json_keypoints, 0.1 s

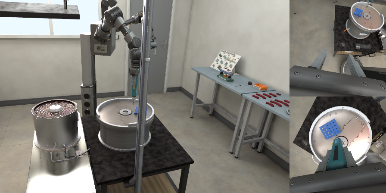R 381 -634 1160, 1 0 -100, -29 -96 0, 34. L 513 51 1234, 11 -63 -77, -98 -18 0, 60. Base. Camera 431 -2162 1711, 2 92 -39, 100 1 6
{"right": {"points": [380.2, -634.1, 1280.4, 388.8, -608.3, 1160.4, 373.0, -659.8, 1160.3]}, "left": {"points": [499.3, 126.8, 1326.4, 473.5, 43.9, 1234.5, 552.0, 58.0, 1234.3]}, "base": [0.0, 0.0, 0.000]}

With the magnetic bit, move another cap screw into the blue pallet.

{"right": {"points": [334.1, -646.7, 1305.6, 337.5, -637.0, 1185.6, 331.5, -656.3, 1185.6]}, "left": {"points": [497.3, 126.7, 1327.2, 471.9, 43.8, 1235.2, 550.3, 58.1, 1235.2]}, "base": [0.0, 0.2, 0.000]}
